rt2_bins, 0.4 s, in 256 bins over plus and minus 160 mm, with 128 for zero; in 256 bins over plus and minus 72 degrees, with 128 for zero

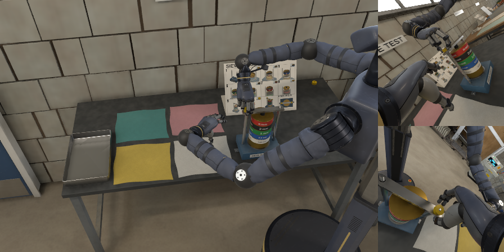R 503 53 286, 0 0 -100, -75 66 0, 36, tips 15 21 124, 24 72 125, 6 72 125, -10 40 66, -22 39 60. L 553 205 223, 2 -57 -82, -3 82 -58, 96, tips 15 12 123, 21 -106 124, 4 -106 125, -13 -107 122, -28 -104 102. Base. Camera -143 1088 1324, 51 -51 -69, -73 -69 -3

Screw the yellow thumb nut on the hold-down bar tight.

0 128 128 128 128 128 128 191 128 132 128 128 122 128 128 122 128 128 128 128 128 128 128 128 128 128 128 128 128 0 128 128 128 128 128 128 128 128 128 128 128 128 128 128 128 128 128 128
